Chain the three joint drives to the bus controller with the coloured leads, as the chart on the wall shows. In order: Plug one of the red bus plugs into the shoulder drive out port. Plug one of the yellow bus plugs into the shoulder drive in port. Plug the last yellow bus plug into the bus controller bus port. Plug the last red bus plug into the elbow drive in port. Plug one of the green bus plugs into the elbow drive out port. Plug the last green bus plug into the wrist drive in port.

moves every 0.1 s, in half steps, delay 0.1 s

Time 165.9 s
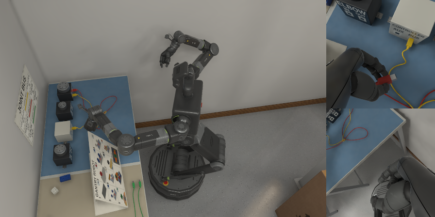C553 R513832603489555417434558547018t515524625i515570625m507544574r490541566l479539559e600833647 L390880510497578563548446570011t516467625i524441626m506440625r490457556l478458551e458828439

L511498423500490500500 B503491477
L511498423500490500500i498510496 B503491477
L511500423499490498500 B503491476
L510500421499490498500 B504490477
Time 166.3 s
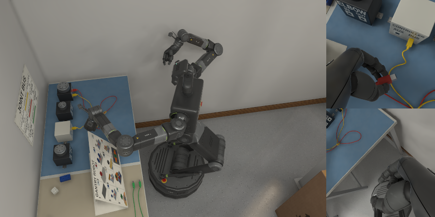C553 R518832609483555418437558552018t515524625i515570625m507544574r490541566l479539559e608833647 L390880509496578563547446570011t516467625i524441626m506440625r490457556l478458551e457829438

L511498420500490500500 B504490476
L511500420500490500500 B503490476
L513500419500490500500 B503490475
L513500416500490500500 B504490475
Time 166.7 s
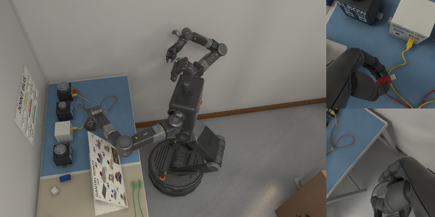C553 R523832615477555419441558556018t515524625i515570625m507544574r490541566l479539559e616833647 L390880509496578563547446570011t516467625i524441626m506440625r490457556l478458551e456830438

L513498416500490500500 B504490474
L510500416499490498500 B503489474
L512500417499490498500 B503489474
L513500416500488500500 B504489474
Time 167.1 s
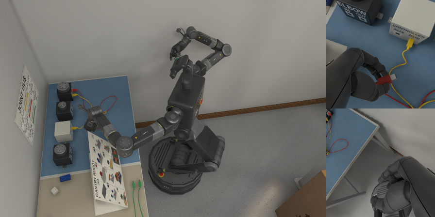C553 R529832621471555421446558560018t515524625i515570625m507544574r490541566l479539559e624833646 L390880509497578563547446570011t516467625i524441626m506440625r490457556l478458551e456831438

L513498416500488500500 B504490474
L510500416500488500500 B504490474
L510500416502490499500 B504490475
L512500414502490499500 B504489474
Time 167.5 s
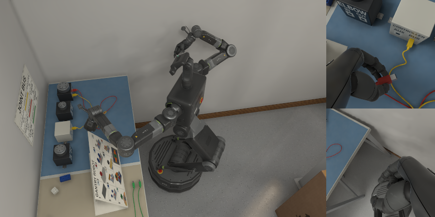C553 R536832627465555424450558564018t515524625i515570625m507544574r490541566l479539559e632833644 L390880509496578562547446570011t516467625i524441626m506440625r490457556l478458551e458833439

L512500414499490498500 B503489474
L513498419497488500500 B503489474
L513500416500488500500 B504489474
L513500416500488500500 B504489474
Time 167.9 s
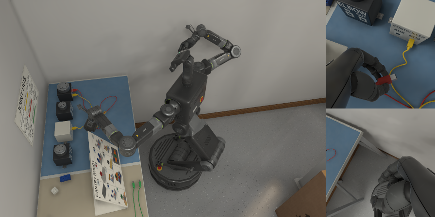C553 R543832632460555427455558568018t515524625i515570625m507544574r490541566l479539559e641833643 L390880509497578563547446570011t516467625i524441626m506440625r490457556l478458551e460835441

L510500419500490500500 B504490474
L510500419499490498500 B503490474
L512500417499490498500 B503490474
L512500417500488500500 B504489475
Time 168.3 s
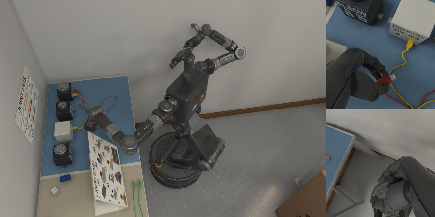C553 R551832637454555430461558571018t515524625i515570625m507544574r490541566l479539559e649833640 L390880509497578563547446569011t516467625i524441626m506440625r490457556l478458551e462837444

L511498420500488500500e551512465 B504489475
L510498421500490500500e548514467 B504490475
L511498423500490500500e547516469 B503490475
Re502500499 L510500421500490500500e547520472 B503490476
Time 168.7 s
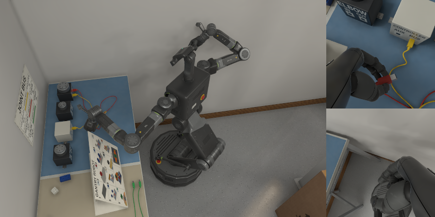C553 R559832642449555434466558574018t515524625i515570625m507544574r490541566l479539559e656833637 L390880509497578563547446569011t516467625i524441626m506440625r490457556l478458551e465839448

L511500423499490498500 B503490476
L512498424500490500500 B504491476
L511500426498490501500 B503491476
L509500427498490501500 B503491477
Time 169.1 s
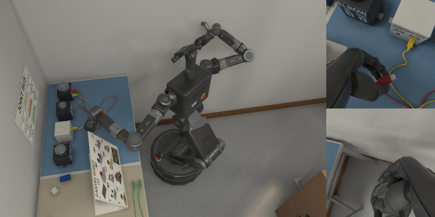C553 R567832645444555438472558576018t515524625i515570625m507544574r490541566l479539559e664833634 L390880509497578563547446569011t516467625i524441626m506440625r490457556l478458551e468842453

L511500429499490498500e543514480 B503490477
L511498429499490498500e539514481 B504490478
L510498431500490500500e536512483 B503491478
L509498433500490500500e536510483 B503492479
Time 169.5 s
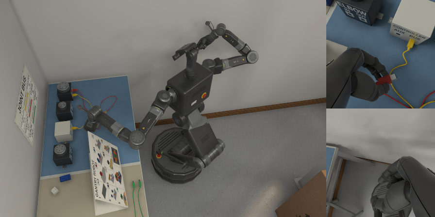C553 R574832647440555441477558578018t515524625i515570625m507544574r490541566l479539559e670833630 L390880509497578563547446569011t516467625i524441626m506440625r490457556l478458551e471844458

L510500434500492500500e534510485 B503492479
L510500434500492500500e534508485 B503492480
L508498438500492500500e533508486 B503492480
L510498440500490500500e533508486 B503492480
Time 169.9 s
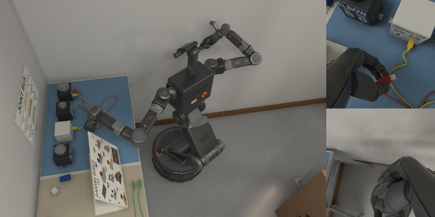C553 R581832649437555445482558579018t515524625i515570625m507544574r490541566l479539559e676833626 L389880508497578563547446569011t516467625i524441626m506440625r490457556l478458551e473846463

L509498443498492501500e531510487 B503492481
L508498444497492500500 B502492482
L508498447499492498500 B502493483
L509498448500492500500 B502493483
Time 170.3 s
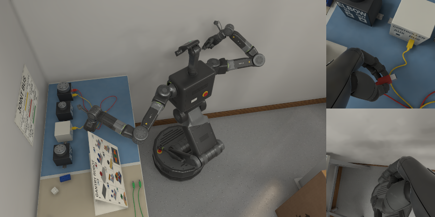C553 R588832651434555449486558580018t515524625i515570625m507544574r490541566l479539559e681833622 L389880508497578563547446570011t516467625i524441626m506440625r490457556l478458551e475848469

L509500448500494500500 B503494484
L506498451500494500500 B503494484
L504498455500494500500e518506493 B502494485
L505498456500494500500e522510492 B502494486
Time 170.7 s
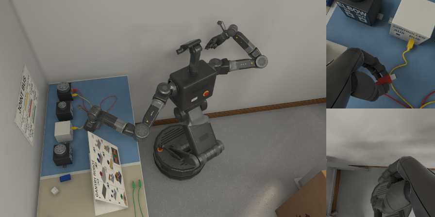C553 R593832652431555452490558581018t515524625i515570625m507544574r490541566l479539559e685833619 L389880508497578563547446569011t516467625i524441626m506440625r490457556l478458551e476847473

L508498457500494500500e522508492 B502494487
L506498461500494500500e519502492 B502495488
L505498465498494501500e518502493 B501495488
L504498468e515500493 B501496489
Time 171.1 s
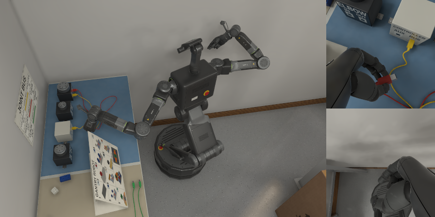C553 R598832652430555455493558581018t515524625i515570625m507544574r490541566l479539559e688833616 L389880508497577563547445569011t516467625i524441626m506440625r490457556l478458551e477849477

L506498469500496500500e513502494 B502496490
L504498471499496498500e512502495 B502496490
L504498473499496498500t502484495 B501496491
L503498479500496500500 B501497492
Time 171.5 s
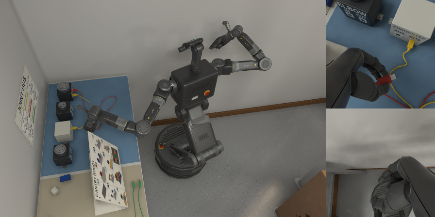C553 R601832653428555457496558581018t515524625i515570625m507544574r490541566l479539559e691833614 L389880508497578563547446569011t516467625i524441626m506440625r490457556l478458551e478849480

L505498478 B501497493
L503498482500498500500 B501497494
R500500503 L503498485500498500500 B501498495
L503498487 B501499495
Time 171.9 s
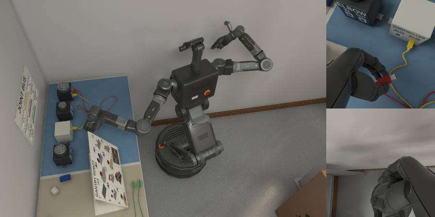C553 R604832653427555459498558581018t515524625i515570625m507544574r490541566l479539559e692833612 L389880508497578563547446569011t515467625i524441626m506440625r490457556l478458551e478849482

L501498489500498500500 B501499496
L499498493 B500498497
L502498496 B500499498
L503498497
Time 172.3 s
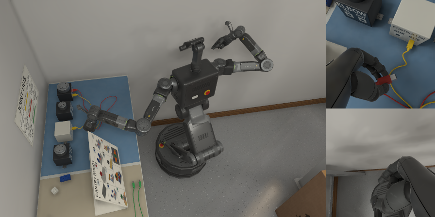C553 R605832653427555459499558581018t515524625i515570625m507544574r490541566l479539559e693833611 L389880508497578563547445569011t515467625i524441626m506440625r490457556l478458551e478848483

hold
hold
hold
hold
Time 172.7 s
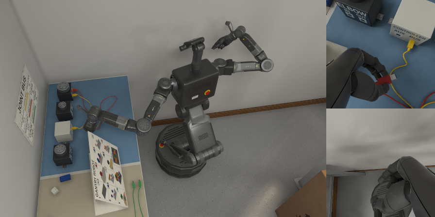C553 R606832653427555460499558581018t515524625i515570625m507544574r490541566l479539559e693833611 L389880508497578563547445569011t515467625i524441626m506440625r490457556l478458551e478848483

L501498502
L498500494494492502500
L493504482488484502500
L491508474483478504500
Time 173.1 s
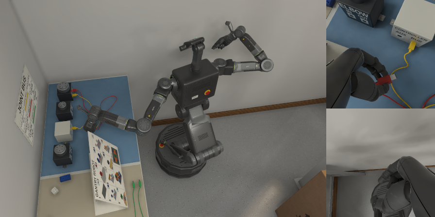C553 R606832653427555460499558581018t515524625i515570625m507544574r490541566l479539559e693833611 L389881507495579561546447572011t515467625i524441626m506440625r490457556l478458551e479848483

L487510466480472504500
L486510462475468505500
L486510462475468505500e497488500
L486512462475470505500e496490501
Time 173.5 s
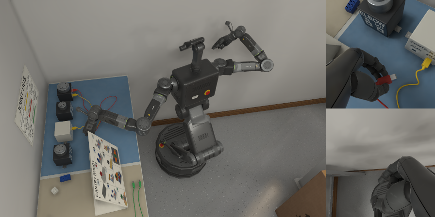C553 R606832653427555460499558581018t515524625i515570625m507544574r490541566l479539559e693833611 L386883499482586547532460586011t515467625i524441626m506440625r490457556l478458551e479845483

L486512462475468505500e490490503
L486514462474468503500e482490507
L485512463475468505500
L485514463475468505500t504484494
